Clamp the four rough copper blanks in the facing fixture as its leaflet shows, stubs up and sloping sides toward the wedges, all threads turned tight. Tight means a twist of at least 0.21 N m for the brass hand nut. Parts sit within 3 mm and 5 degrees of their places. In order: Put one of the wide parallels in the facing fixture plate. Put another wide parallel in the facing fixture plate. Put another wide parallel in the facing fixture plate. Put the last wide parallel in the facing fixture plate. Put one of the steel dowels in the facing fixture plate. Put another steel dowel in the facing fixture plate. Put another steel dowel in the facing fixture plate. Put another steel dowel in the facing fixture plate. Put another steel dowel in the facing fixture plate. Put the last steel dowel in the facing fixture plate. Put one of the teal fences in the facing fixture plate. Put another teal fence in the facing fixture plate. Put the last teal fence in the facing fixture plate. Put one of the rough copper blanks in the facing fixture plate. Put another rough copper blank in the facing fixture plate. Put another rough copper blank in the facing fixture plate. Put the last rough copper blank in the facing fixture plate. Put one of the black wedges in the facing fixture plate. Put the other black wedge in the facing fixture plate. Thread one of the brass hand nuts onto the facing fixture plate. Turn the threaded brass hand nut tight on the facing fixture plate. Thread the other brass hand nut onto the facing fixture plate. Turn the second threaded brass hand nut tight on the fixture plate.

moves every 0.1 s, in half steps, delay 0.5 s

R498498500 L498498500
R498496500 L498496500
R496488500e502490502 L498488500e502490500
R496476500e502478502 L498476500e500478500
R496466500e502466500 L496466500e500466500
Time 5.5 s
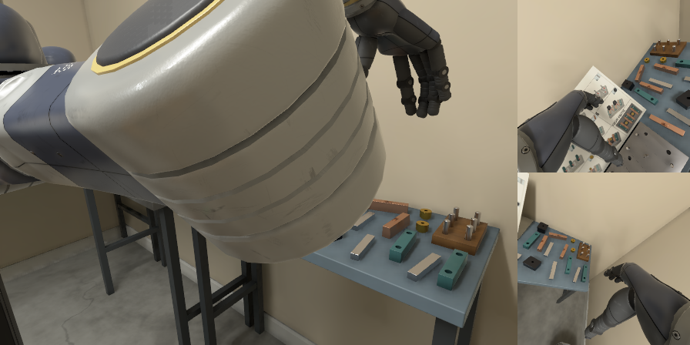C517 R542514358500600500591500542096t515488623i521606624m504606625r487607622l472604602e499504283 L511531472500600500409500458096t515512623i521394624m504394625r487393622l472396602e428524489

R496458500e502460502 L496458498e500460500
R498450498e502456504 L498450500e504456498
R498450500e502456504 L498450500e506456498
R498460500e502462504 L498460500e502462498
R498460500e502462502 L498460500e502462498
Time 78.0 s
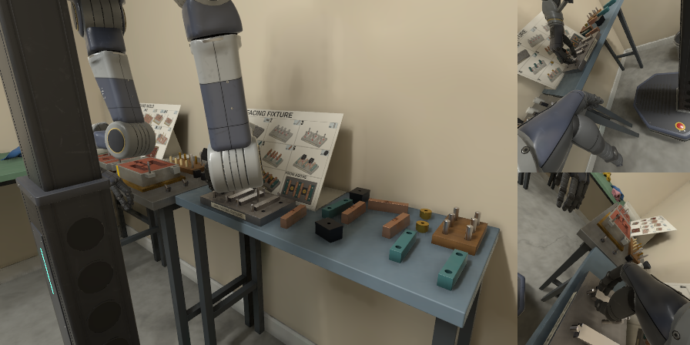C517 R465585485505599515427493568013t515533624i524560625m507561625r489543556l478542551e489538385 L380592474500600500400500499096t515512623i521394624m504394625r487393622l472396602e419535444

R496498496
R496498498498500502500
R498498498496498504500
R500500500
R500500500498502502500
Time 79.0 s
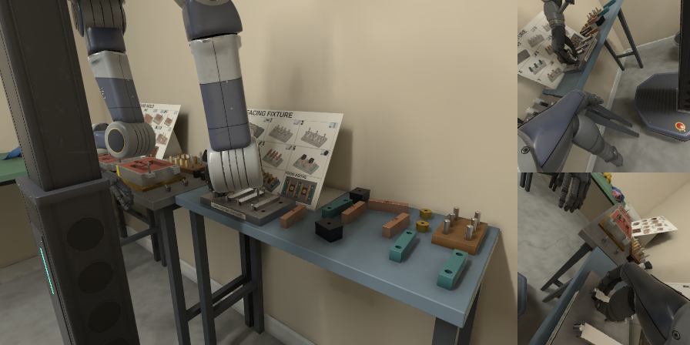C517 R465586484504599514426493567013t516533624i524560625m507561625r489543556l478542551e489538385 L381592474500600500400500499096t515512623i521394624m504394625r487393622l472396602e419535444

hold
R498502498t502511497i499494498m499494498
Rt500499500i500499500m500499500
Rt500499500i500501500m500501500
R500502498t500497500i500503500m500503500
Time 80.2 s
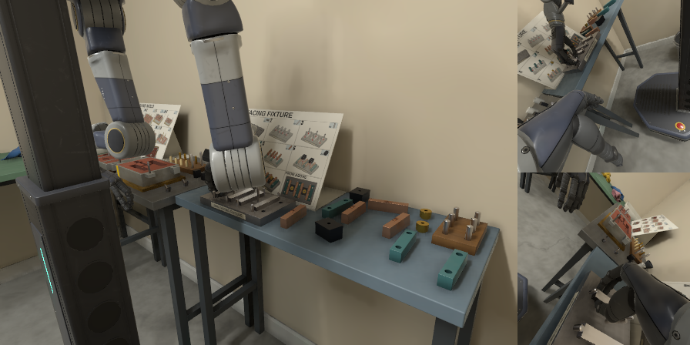C517 R465586484503599513427494568018t515531623i524564626m506564625r489543556l478542551e490538386 L380592474500600500400500499096t515512623i521394624m504394625r487393622l472396602e419535444

R502472498500502500500
R510450497500510502500t500499500r500498502l500499502
R523434489498520502500t499501500i500501500r500499503l500499503
R543436482498528500500m500501501r500498507l501498505
R568454474498534500500r500500504l501499503
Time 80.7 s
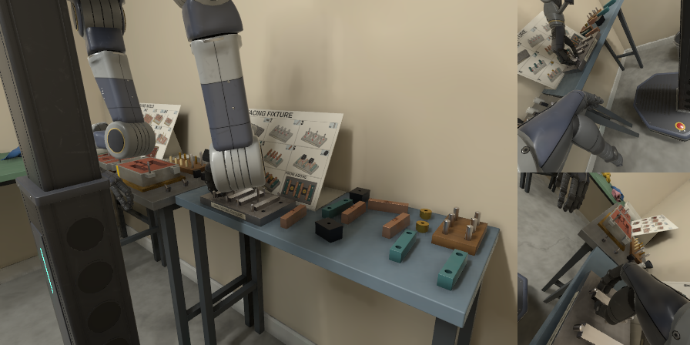C517 R465586484503599513427494568023t515528623i524566626m507566625r489543556l478542551e490538385 L380592474500600500400500499096t515512623i521394624m504394625r487393622l472396602e419535444

R584472469498536500500r500500502l501498504
R592488465498536500500r500500502
R594498465498536502500l501499503e446492503
R594502465496534502500r500500502e464494508
R594500467496534500500r500500502
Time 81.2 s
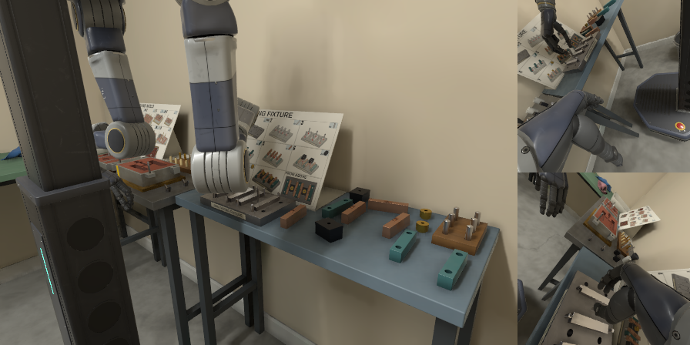C517 R473572481504599511439494579025t515526624i524567626m507567625r490541561l478540555e483538383 L380592474500600500400500499096t515512623i521394624m504394625r487393622l472396602e419535444

R594498467498536500500
R594500465498536500500
R594500465498536500500r500499501
R592500467498536502500
R592500467500536502500
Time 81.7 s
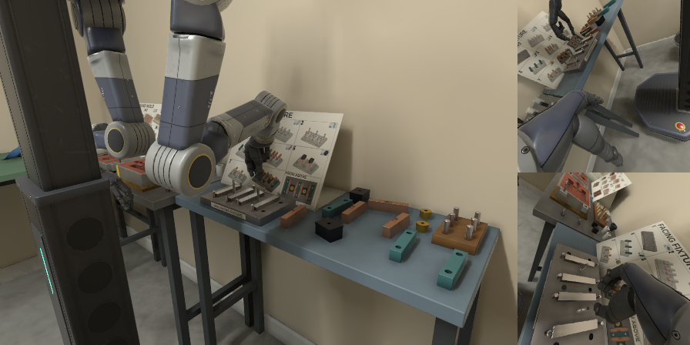C517 R498570472506600507470495595025t515527624i524567626m507567626r490541564l479539559e466536382 L380592474500600500400500499096t515512623i521394624m504394625r487393622l472396602e419535444

R594498465500536500500
R592498465498536502500
R592500467498536502500
R592500467500536500500
R592498465500534500500
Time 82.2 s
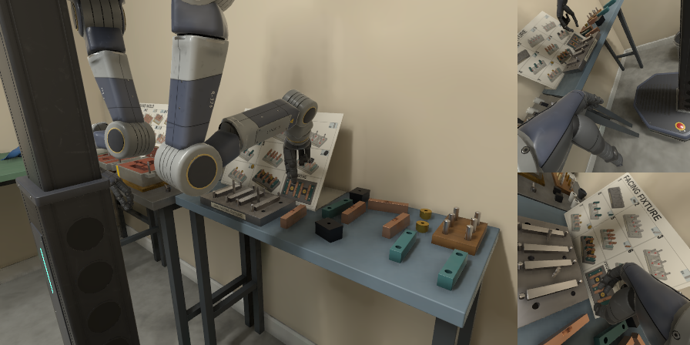C517 R525570463506600503504496600025t515527624i524567626m507567626r490540566l479539559e468537384 L380592474500600500400500499096t515512623i521394624m504394625r487393622l472396602e419535444

R592498465500534502500
R592498467500536502500
R592498467500536500500e559494489
R592498467500536500500
R592498463500536502500
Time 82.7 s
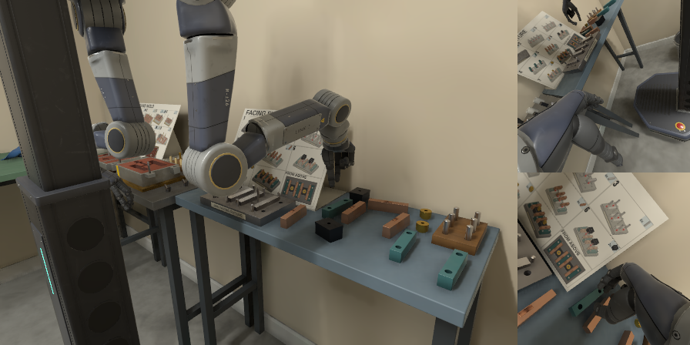C517 R551570454505600501538497593025t515527624i524567626m507567626r490540566l479539559e479538384 L381592474500600500400500499096t515512623i521394624m504394625r487393622l472396602e419535444

R590498467502534502500
R592498467502536500500
R592498465500536500500
R590498465500536500500
R590498465500536500500
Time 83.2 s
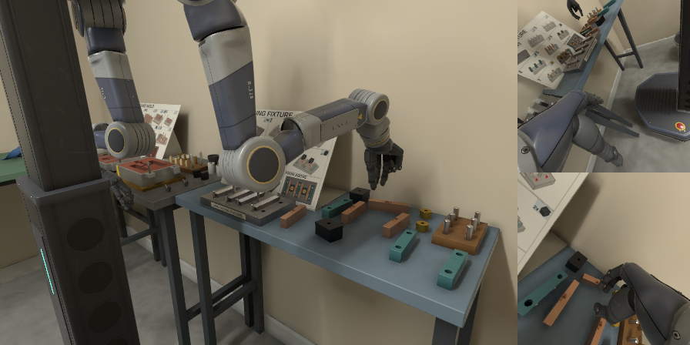C517 R577570444503600499567499574025t515527624i524567626m507567626r490540566l479539559e496536382 L381592474500600500400500499096t515512623i521394624m504394625r487393622l472396602e419535444

R592500467502536500500
R578506472502528500500
R549518481500518500500e536476504
R525522487500510498500
R506518494
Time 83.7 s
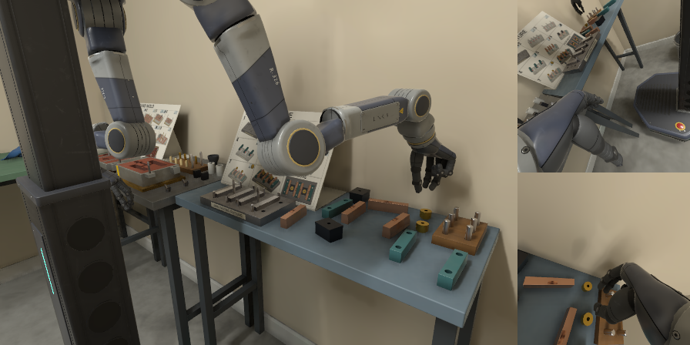C517 R603570435500600499588500547025t515527624i524567626m507567626r490540566l479539559e512531382 L381592474500600500400500499096t515512623i521394624m504394625r487393622l472396602e419535444

R498510500
R496506500
hold
hold
hold
